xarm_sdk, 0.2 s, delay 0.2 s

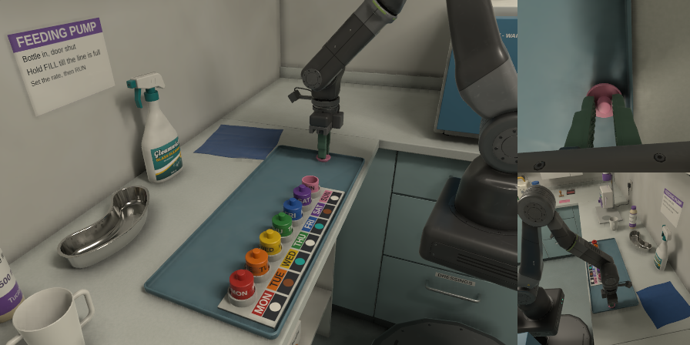R 467 -18 908, 0 0 -100, 15 -99 0, 17. Camera 72 831 1371, 51 -71 -49, -83 -56 -5
arm.set_servo_cartesian([467.3, -18.5, 908.2, -179.9, 0.3, 8.6])
arm.set_gripper_position(129)

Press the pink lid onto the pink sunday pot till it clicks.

arm.set_servo_cartesian([466.4, -13.3, 916.6, -179.8, 0.1, 8.4])
arm.set_gripper_position(85)
